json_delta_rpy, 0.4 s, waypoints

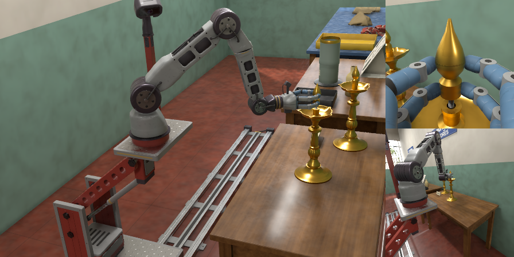R 813 380 1120, 85 53 0, 53 -85 1, 29, tips 18 -21 146, 18 23 146, -18 19 146, -18 -18 146. Base. Camera 1136 -1491 1844, -40 82 -41, 91 41 -7

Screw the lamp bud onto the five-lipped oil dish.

{"arm": {"position": {"x": 0.4, "y": 0.0, "z": -10.6}, "grip": 0.11, "thumb": {"thumb_x": 0.2, "thumb_y": 27.2, "thumb_z": -12.7}, "index": {"index_x": 0.0, "index_y": -38.9, "index_z": -20.0}, "middle": {"middle_x": 0.0, "middle_y": -35.6, "middle_z": -19.5}, "ring": {"ring_x": 0.0, "ring_y": 33.0, "ring_z": -17.0}}, "base": {"forward": 0.0, "left": 0.2, "turn_left": 0.0}}
